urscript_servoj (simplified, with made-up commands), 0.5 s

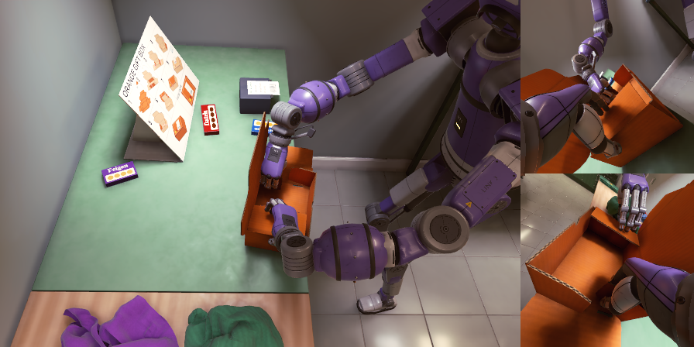R joints 60 16 -45 72 54 -64 -31, 534 -18 820, -3 -5 -100, 47 88 -6, 0, tips 15 40 123, 19 53 125, 4 49 122, -11 46 119. L joints 75 34 -58 46 123 -74 -119, 570 176 887, 27 -37 -89, 26 92 -30, 66, tips 15 -7 124, 21 -89 125, 4 -87 125, -12 -88 122. Torso joints 478. Base. Camera 729 719 1773, -12 -63 -77, -99 12 6
right: servoj([1.0427, 0.2761, -0.7926, 1.2613, 0.9392, -1.1154, -0.5340])
right: rq_move(255)
right: set_thumb([0.015, 0.040, 0.123])
right: set_index([0.019, 0.053, 0.125])
right: set_middle([0.004, 0.049, 0.122])
right: set_ring([-0.011, 0.046, 0.119])
left: servoj([1.3120, 0.6016, -1.0118, 0.8098, 2.1387, -1.2997, -2.0726])
left: rq_move(81)
left: set_thumb([0.015, -0.007, 0.124])
left: set_index([0.021, -0.089, 0.125])
left: set_middle([0.004, -0.087, 0.125])
left: set_ring([-0.012, -0.088, 0.122])
set_torso([0.478])
set_base([0.000, 0.000, 0.0000])

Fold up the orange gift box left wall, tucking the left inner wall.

right: servoj([1.0330, 0.2687, -0.7945, 1.2287, 0.9546, -1.1110, -0.5505])
right: rq_move(254)
right: set_thumb([0.015, 0.038, 0.124])
right: set_index([0.019, 0.054, 0.125])
right: set_middle([0.004, 0.050, 0.122])
right: set_ring([-0.011, 0.048, 0.119])
left: servoj([1.2612, 0.6761, -1.0772, 1.0107, 2.0311, -1.0686, -2.0721])
left: rq_move(114)
left: set_thumb([0.015, -0.014, 0.124])
left: set_index([0.021, -0.082, 0.125])
left: set_middle([0.004, -0.080, 0.125])
left: set_ring([-0.012, -0.081, 0.122])
set_base([0.000, 0.000, 0.0002])
